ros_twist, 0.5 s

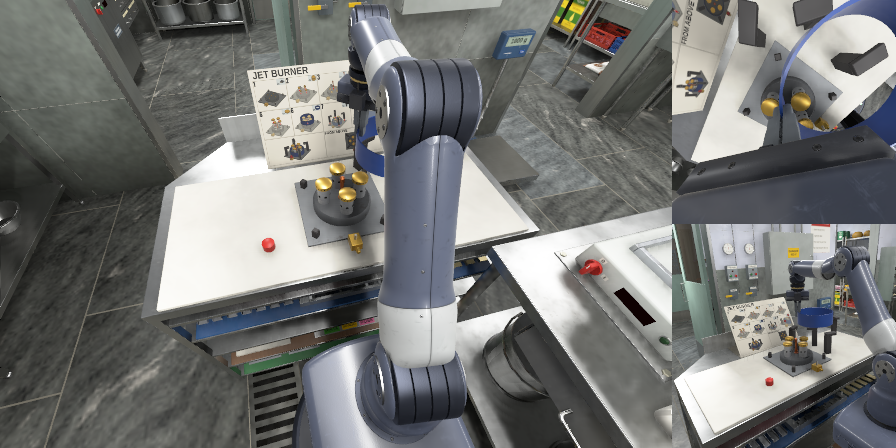R 607 -76 234, 1 1 -100, -64 -77 -1, 2. Base. Head -14 52. Camera 14 135 647, 60 -15 -79, -24 -97 0

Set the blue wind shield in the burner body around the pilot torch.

twist: {linear: {x: 0.027, y: 0.204, z: -0.053}, angular: {x: 0.01, y: 0.01, z: -0.24}}
gripper: {position: 0.000}
cmd_vel: {linear: {x: 0.000, y: 0.000}, angular: {z: 0.000}}
head: {pan: 0.00, tilt: 0.00}
